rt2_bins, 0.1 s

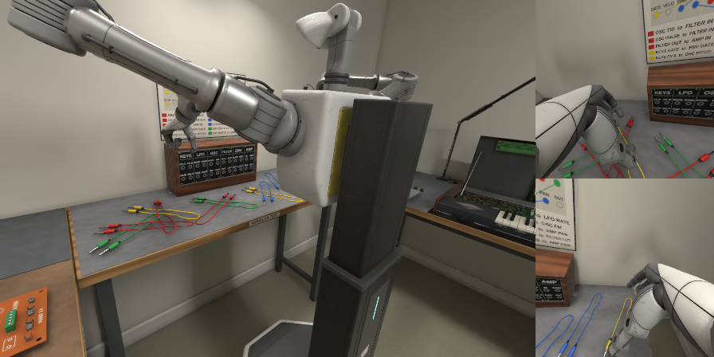R 504 -379 335, 12 23 -97, 88 -47 0, 73, tips 9 -10 133, 17 112 134, 7 47 80, -11 43 72. L 492 247 256, 18 -30 -94, -86 -51 -1, 34, tips 13 -15 127, 17 -83 125, 6 -47 81, -11 -44 72. Base. Camera -349 582 451, 71 -63 -32, -65 -76 6

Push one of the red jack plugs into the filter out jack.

0 128 128 128 128 128 128 74 128 128 128 128 128 128 128 128 128 128 128 128 127 111 114 124 126 130 201 129 126 128 128 130 128 128 128 128 128 128 128 128 128 128
